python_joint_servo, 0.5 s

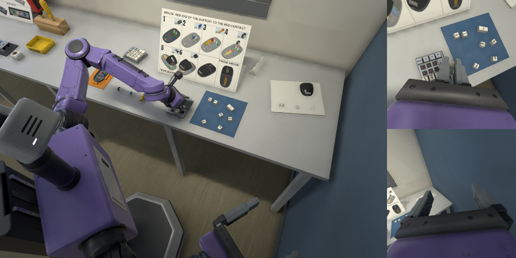R joints 0 77 -118 136 48 87 6, 411 -366 442, 100 3 -7, 3 -100 6, 94. L joints 122 64 60 130 38 83 55, 515 234 84, 61 8 -79, 13 -99 0, 15. Torso joints 613. Camera 281 -379 915, 19 49 -85, 88 -47 -6
right.servo_j([0.002, 1.341, -2.060, 2.368, 0.834, 1.518, 0.107])
right.gripper.move(0.094)
left.servo_j([2.127, 1.116, 1.050, 2.273, 0.662, 1.453, 0.959])
left.gripper.move(0.015)
torso.move(0.613)

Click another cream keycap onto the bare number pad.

right.servo_j([0.002, 1.343, -2.060, 2.368, 0.832, 1.520, 0.108])
left.servo_j([2.178, 1.567, 1.018, 2.303, 1.217, 1.102, -0.141])
left.gripper.move(0.009)
